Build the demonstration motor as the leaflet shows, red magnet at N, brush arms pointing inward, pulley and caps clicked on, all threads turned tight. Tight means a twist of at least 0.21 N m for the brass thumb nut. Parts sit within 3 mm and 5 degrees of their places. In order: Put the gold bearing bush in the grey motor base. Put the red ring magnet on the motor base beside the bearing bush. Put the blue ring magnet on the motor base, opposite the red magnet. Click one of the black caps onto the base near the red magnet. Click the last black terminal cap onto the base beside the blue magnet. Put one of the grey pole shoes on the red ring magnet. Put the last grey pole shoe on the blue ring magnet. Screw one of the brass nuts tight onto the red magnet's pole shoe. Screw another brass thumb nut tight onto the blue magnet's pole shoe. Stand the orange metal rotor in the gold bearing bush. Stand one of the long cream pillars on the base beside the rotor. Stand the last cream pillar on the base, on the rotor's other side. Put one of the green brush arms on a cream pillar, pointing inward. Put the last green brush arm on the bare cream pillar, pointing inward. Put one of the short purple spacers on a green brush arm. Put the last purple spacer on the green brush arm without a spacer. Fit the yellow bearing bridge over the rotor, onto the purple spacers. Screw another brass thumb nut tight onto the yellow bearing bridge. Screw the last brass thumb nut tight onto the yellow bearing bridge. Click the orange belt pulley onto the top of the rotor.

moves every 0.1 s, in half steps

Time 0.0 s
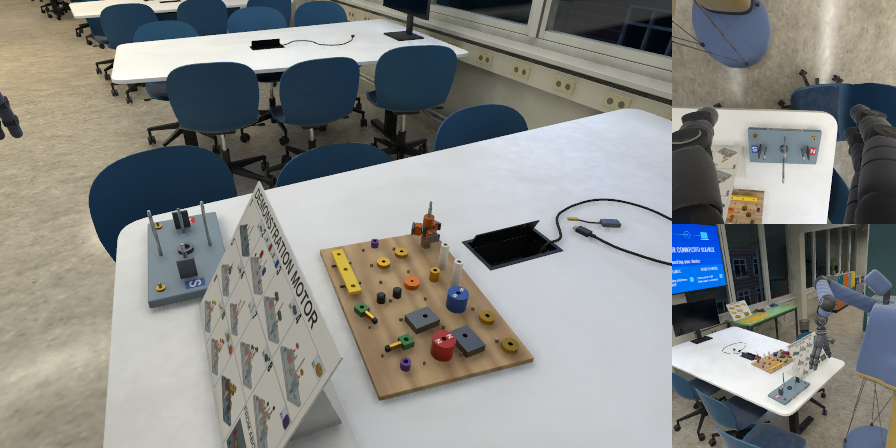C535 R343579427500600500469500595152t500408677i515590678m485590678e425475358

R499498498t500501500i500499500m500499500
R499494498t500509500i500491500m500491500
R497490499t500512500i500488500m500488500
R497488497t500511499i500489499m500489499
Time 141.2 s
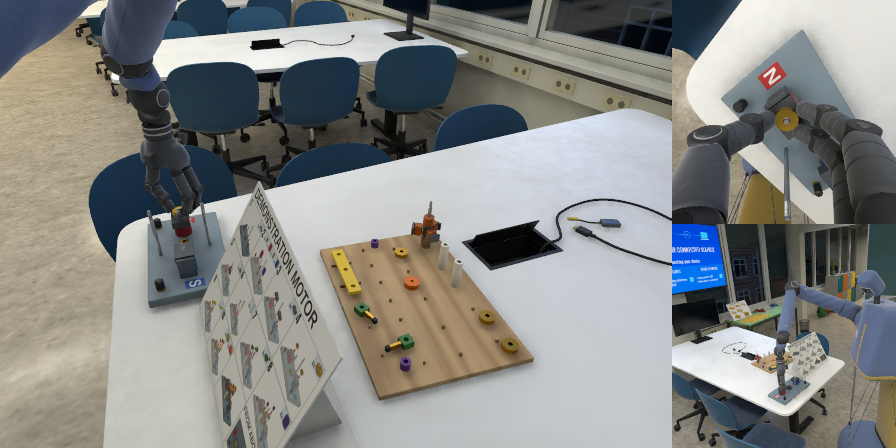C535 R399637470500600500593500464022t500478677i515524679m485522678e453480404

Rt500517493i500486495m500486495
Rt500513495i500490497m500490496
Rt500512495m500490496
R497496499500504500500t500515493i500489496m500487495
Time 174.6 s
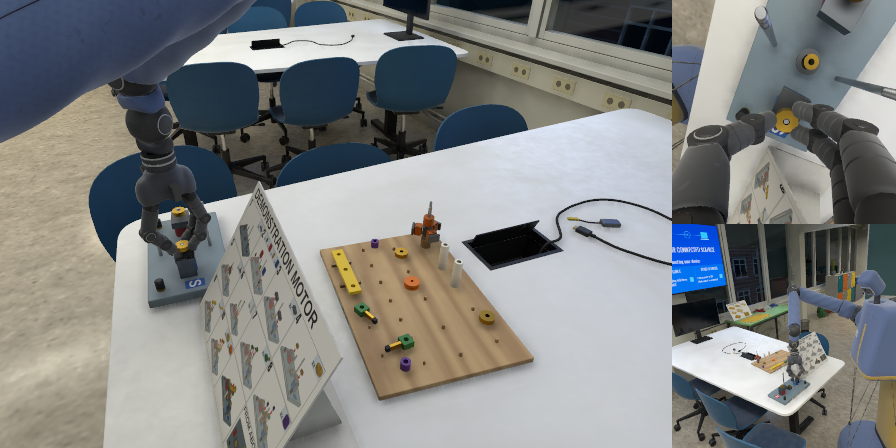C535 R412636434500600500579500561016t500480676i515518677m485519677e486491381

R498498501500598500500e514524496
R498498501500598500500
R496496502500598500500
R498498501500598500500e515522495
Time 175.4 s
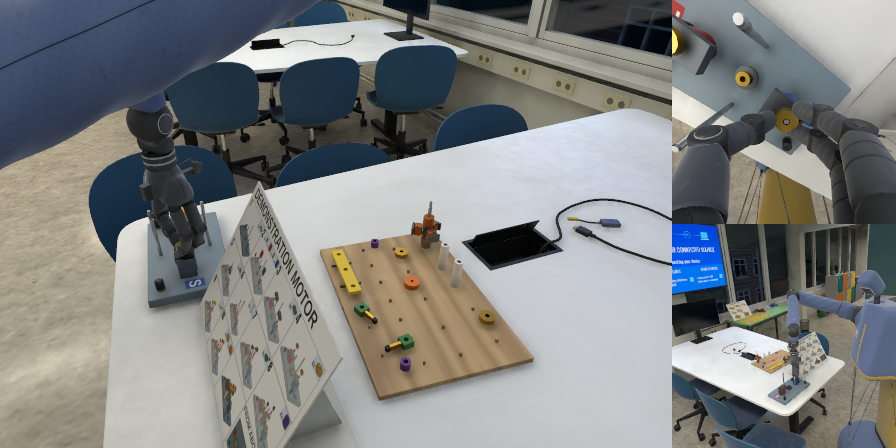C535 R412636435499600500572500431016t500480676i515519677m485519677e490500380

R500496500500598500500
R500498500500596500500e511522495
R500498500500598500500
R499496498500598500500
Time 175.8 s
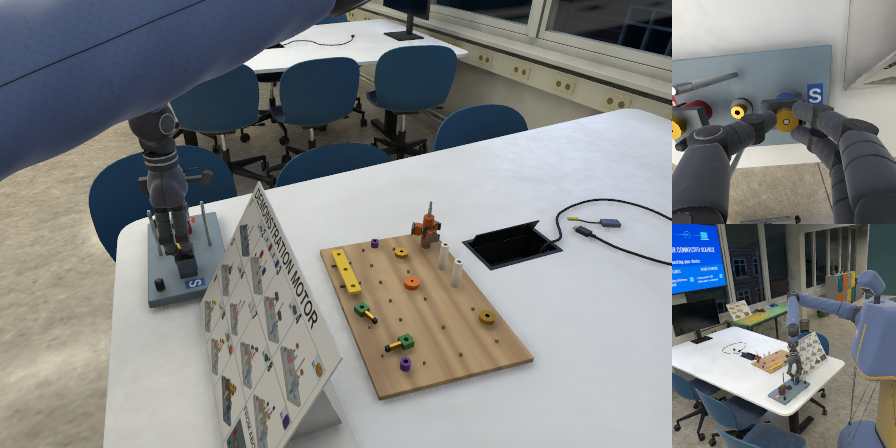C535 R412636435499600500510500400016t500480676i515518677m485519677e492504380

R499498498500596500500e511522495
R499498498500596500500
R499498498500598500500
R499498498500598500500e509522496
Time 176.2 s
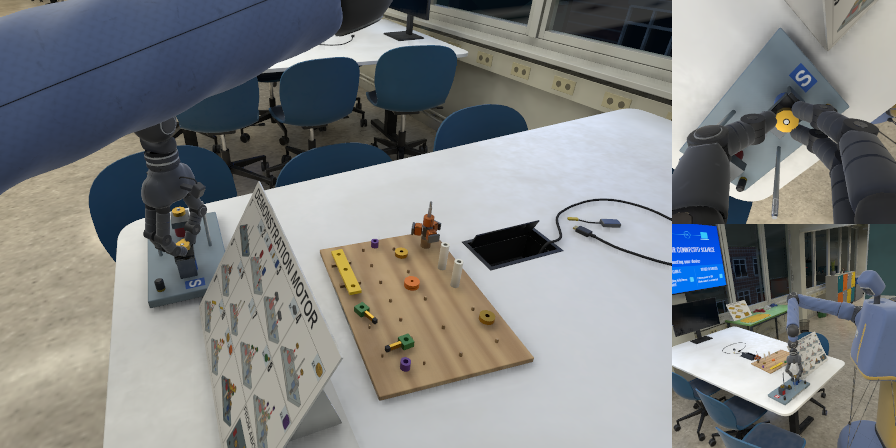C535 R413637435499600499442499418016t500480676i515518677m485519677e494508379

R498498496500596500500
R498498496500598500500e510518493
R498498496500598500500
R497498497500598500500
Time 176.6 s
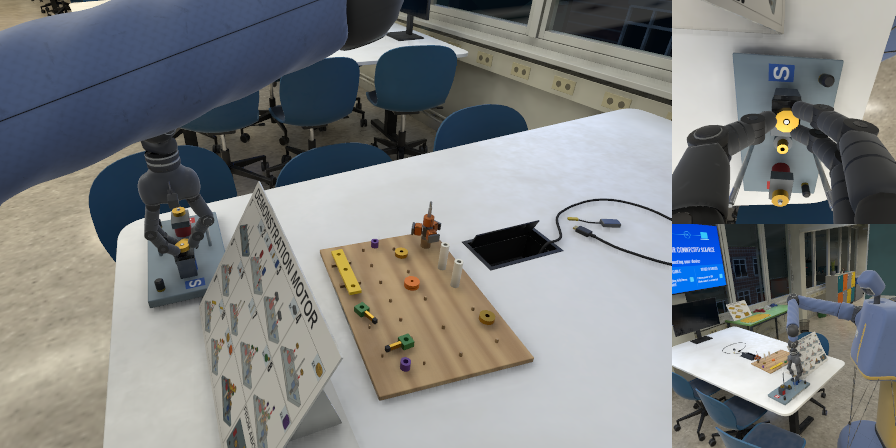C535 R413637434499600500403499475016t500480676i515518677m485519677e496512378

R497498497500596500500e505518497
R497498497500598500500
R497498497500598500500
R497498497500598500500e504520498
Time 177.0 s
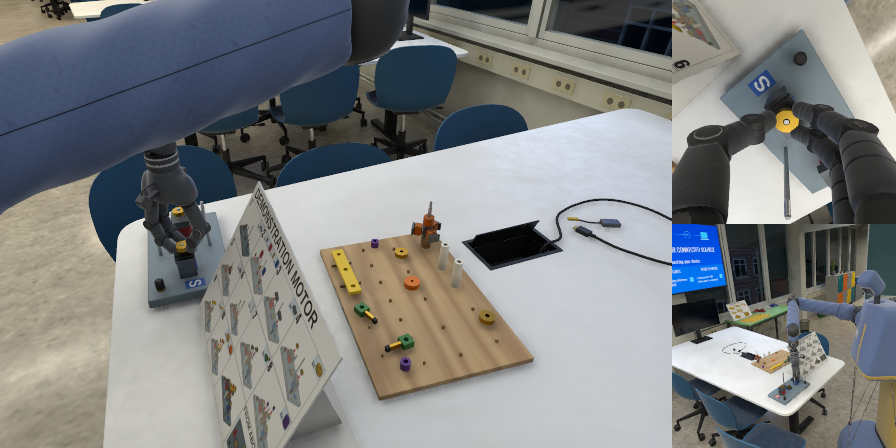C535 R413637434499600500410499544016t500480676i515518677m485519677e497516377

R497498497500598500500
R495498498500598500500e504514498
R495498498500598500500
R496498500500598500500t500514495i500490497m500489496
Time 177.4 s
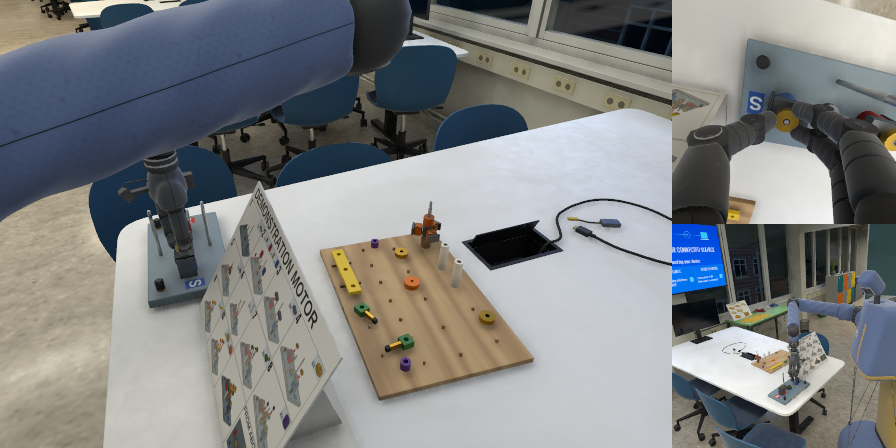C535 R413637433500600500461500592016t500480676i515518677m485519677e498518377

R496498500498594501500t500501500i500499500m500499500e504508498
R496498500498578501500t500499500i500501500m500501500e491470504
R496498500500546500500t500498500i500502500m500502500e488454503
R497498499t500497500i500504500m500503500e490468502
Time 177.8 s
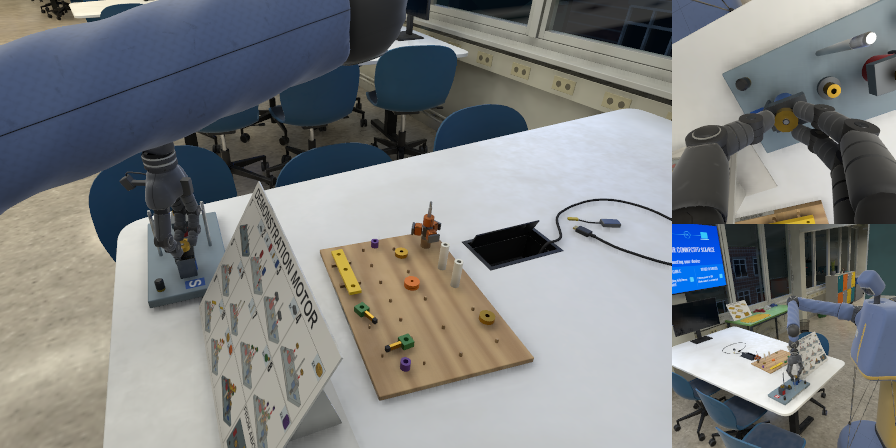C535 R412637433500600500513500599021t500477676i515520677m485521678e496514378

Rm500503500e500488496
Rt500498500i500503500
Rm500502500
Rt500499500m500502500
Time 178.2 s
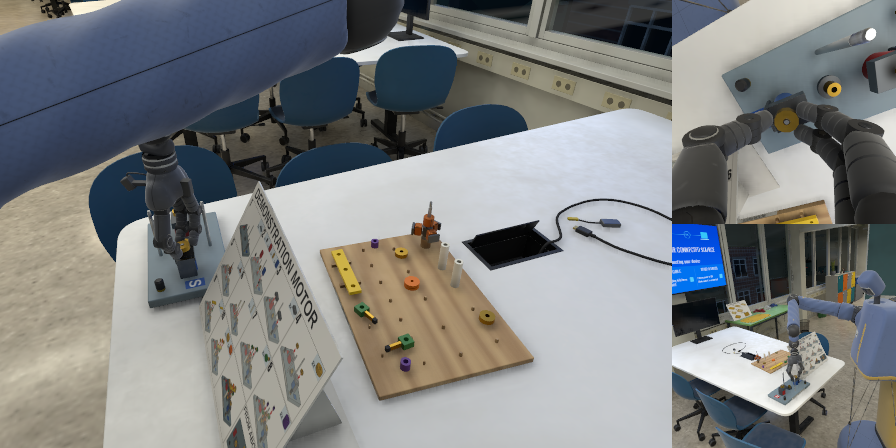C535 R412637433499600500514500599027t500475676i515524677m485524678e496512378

Rt500498500i500501500
R497496499500498500500i500502500
R497496499500470500500m500501500
R500494500499432498500
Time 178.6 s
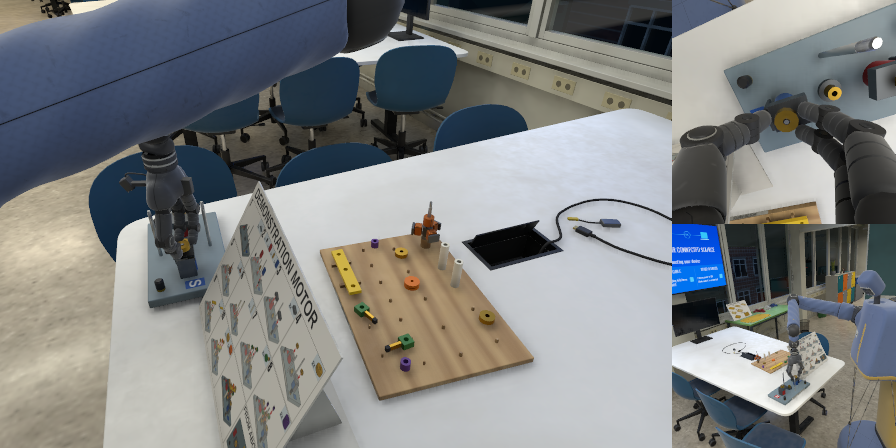C535 R412636433499600500499500600030t500473676i515526677m485525678e496512378

R500496500499410498500e495484503
R499496503500406500500
R498498501500406500500e500482496
R500498500502406499500
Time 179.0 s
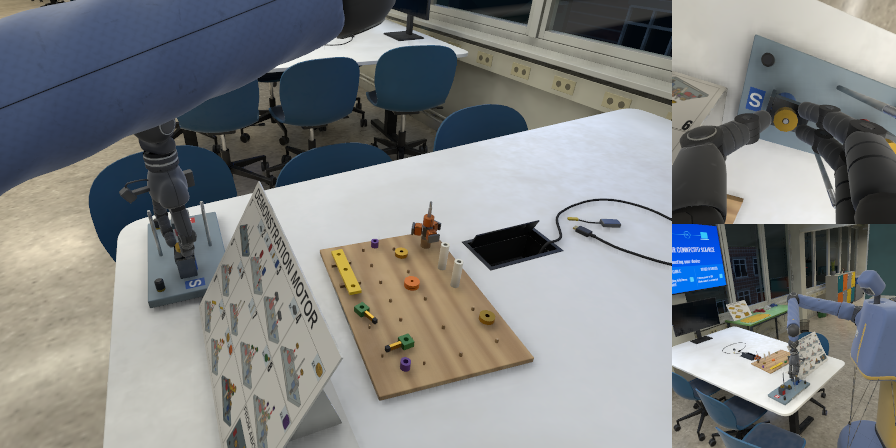C535 R413636434499600500436500577030t500473676i515526677m485526678e495508378

R500496500502406499500
R498496501499406498500e495486503
R498498501499406498500
R497498503499406498500e493482503
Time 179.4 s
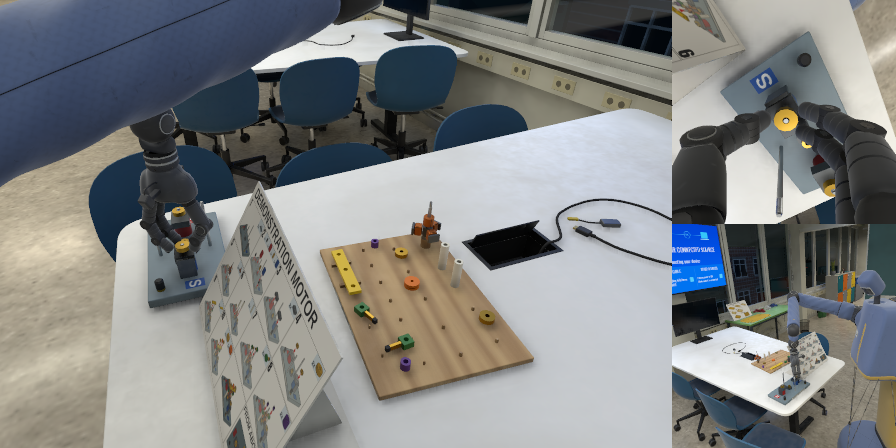C535 R413636434500600500402500519030t500473676i515526677m485526678e493505379

R499498503500408500500
R497498503500406500500e494482501
R498498501502406499500
R496496502502406499500
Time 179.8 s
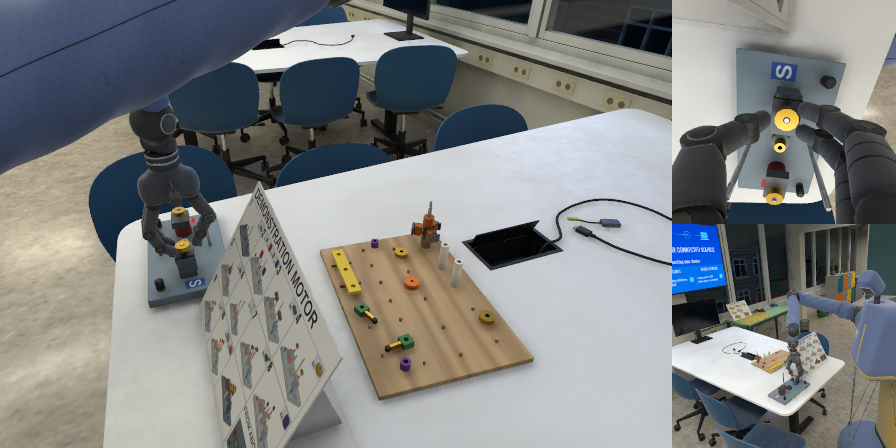C535 R413636435499600500412500453030t500473676i515526677m485526678e491501379

R496498500499406498500e491482504
R496498502499406498500
R495496503500406500500e490478502
R496498500500406500500
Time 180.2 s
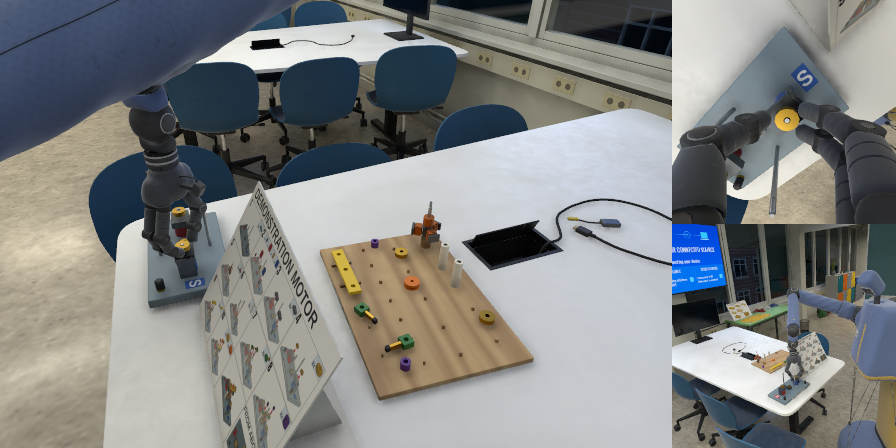C535 R413636435499600499462499408030t500473676i515526677m485526678e489496380

R496496500502406499500
R495498498502408499500e492484502
R495498498500406500500
R495498498499406498500
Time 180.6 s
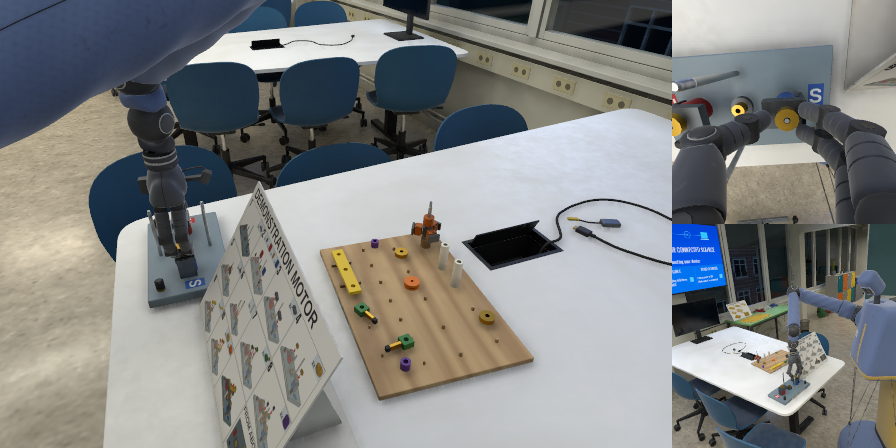C535 R412636435499600500529500404030t500473676i515526677m485526678e486492381

R496498500499406498500e490480502
R497496499500406500500
R497496497500406500500
R496498495500406500500e490482502
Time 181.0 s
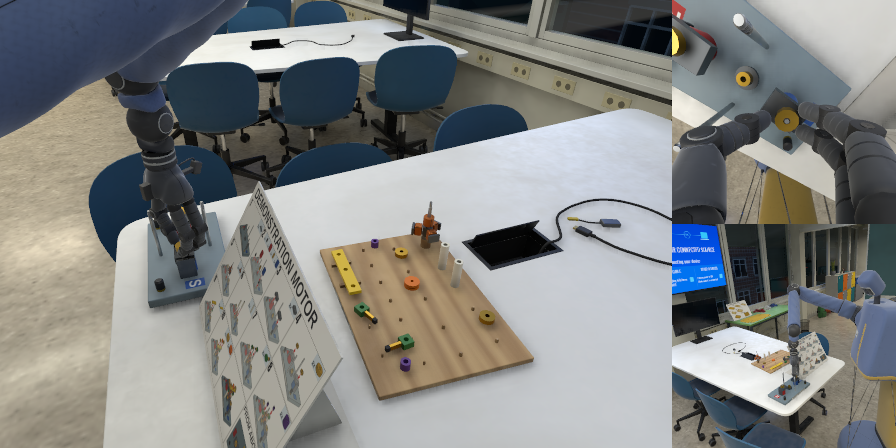C535 R412636435500600500583500444030t500473676i515526677m485526678e484488382

R497498497502408499500
R497496497502406499500
R498498496499406498500e487482501
R497498497499406498500
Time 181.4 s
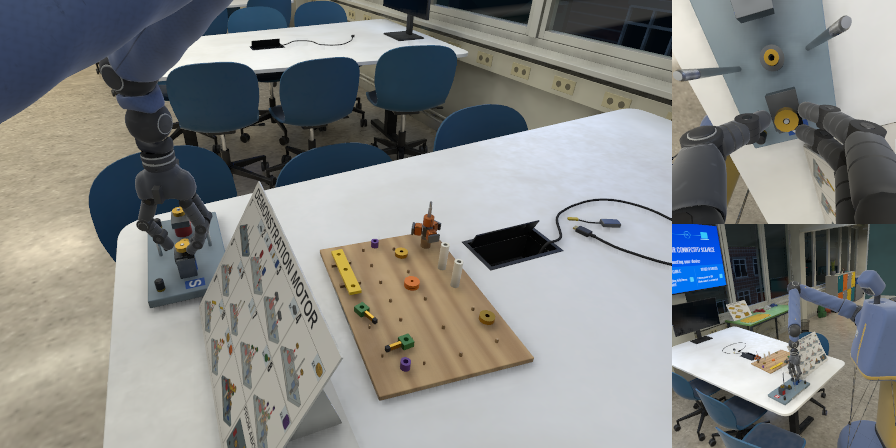C535 R412636434500600500600500509030t500473676i515526677m485526678e481484383

R497498497500406500500e486480502
R498498496500406500500t500502500i500499500m500498500
R499498498500418500500t500504500i500491500m500496500
R499498498500436500500t500504500m500496500
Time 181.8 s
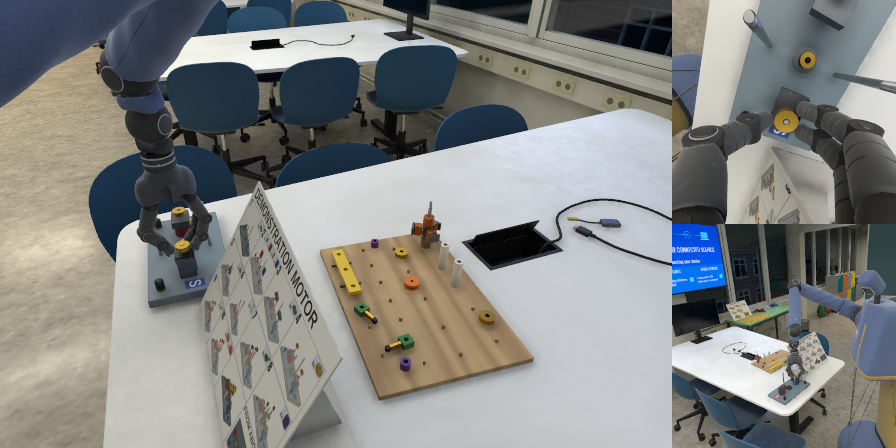C535 R412636434499600500576500566024t500476676i515522678m485523678e478479383

R499498498500460500500t500504500i500496500m500496500
Rt500504500i500501500m500496500
Rt500499500m500496500
Rt500502499i500498499m500498499
Rt500512495i500490497m500491497
